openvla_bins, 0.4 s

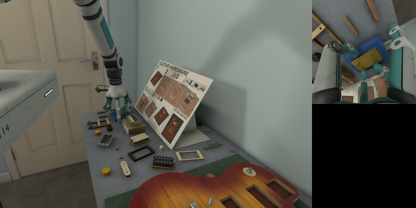R -183 42 914, 4 92 39, 88 -21 42, 49, tips 0 -33 135, 90 -29 145, 19 27 134, -18 25 132, -90 -30 144. Camera 428, 4 -92 -39

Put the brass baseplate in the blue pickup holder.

126 129 126 128 128 128 84 128 128 128 143 123 119 129 128 129 126 130 130 113 124 119
